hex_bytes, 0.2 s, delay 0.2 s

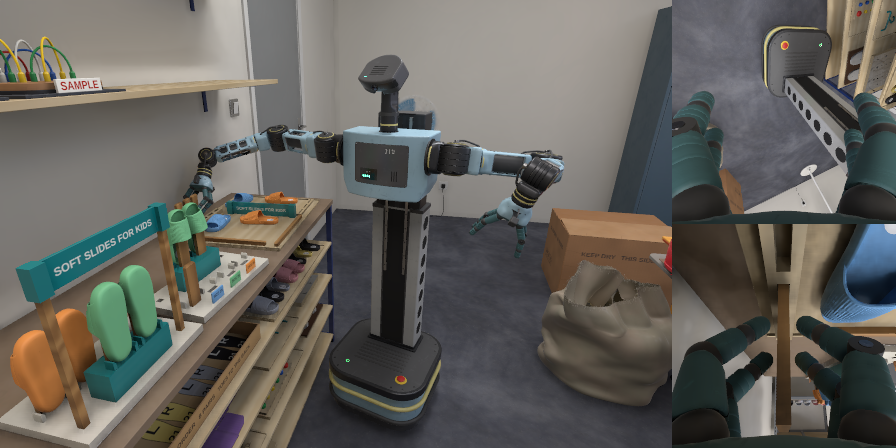R -560 510 1480, -13 79 -60, 98 0 -21, 21, tips 19 -19 131, 19 18 131, -19 18 131, -19 -18 131. L 445 456 1022, -25 92 30, -84 -36 40, 112, tips 19 66 131, 19 -66 131, -19 -66 131, -19 66 131. Base. Camera 594, -1 37 93, 100 2 0

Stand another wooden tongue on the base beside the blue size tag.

800800800800800800DC48008348008007BB7FF8007B980080084E801800800800800800800000800800800800800800800800800800800800800800800
